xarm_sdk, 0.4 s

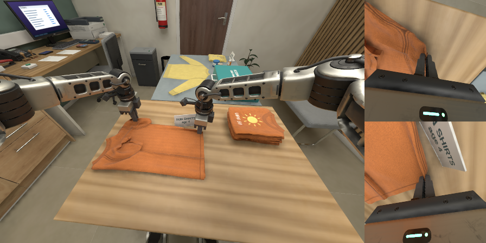R 482 -80 20, 0 1 -100, 97 -24 0, 3. L 556 235 27, 0 0 -100, 100 -9 0, 5. Base. Head 0 46. Camera 121 0 452, 70 0 -72, 0 -100 0
right.set_servo_cartesian([482.5, -80.0, 20.5, -180.0, -0.3, 76.2])
right.set_gripper_position(26)
left.set_servo_cartesian([556.3, 235.0, 27.3, -180.0, -0.1, 84.6])
left.set_gripper_position(39)
base.move(0.0, 0.0, 0.0)
head.move(0.1, 45.8)

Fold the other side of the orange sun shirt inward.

right.set_servo_cartesian([475.3, -78.8, 37.0, -183.5, -0.5, 79.5])
right.set_gripper_position(39)
left.set_servo_cartesian([541.6, 235.8, 58.0, -184.5, -0.1, 84.8])
left.set_gripper_position(53)
base.move(-0.1, 0.0, 0.0)
head.move(0.0, 45.6)
